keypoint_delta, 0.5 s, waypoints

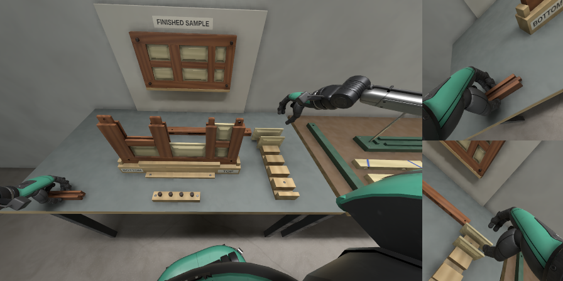R 307 332 459, -4 98 17, -17 -18 97, 39, tips 15 20 124, 24 74 125, 7 73 125, -10 40 66, -21 39 60. L -544 540 214, 0 100 1, 0 1 -100, 21, tips 16 -33 124, 22 -69 125, 3 -68 123, -10 -40 66, -22 -39 60. Base. Head -18 41. Camera 1324, 2 72 69, 100 -3 0

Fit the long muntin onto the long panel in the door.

R500500500499499504501501496t500499500i500501500m499500501l500500500 L508472501500500515500500485t499485496i500506498m500507497l500500500 B500500500
